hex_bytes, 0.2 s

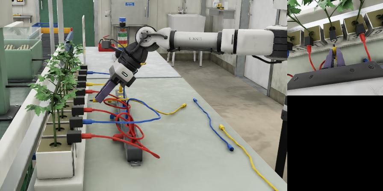R -124 310 1007, -63 77 -9, -14 0 99, 10. Base. Camera 432, 0 29 96, 100 -2 0

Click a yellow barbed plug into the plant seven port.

800800800800800800FFD800800800
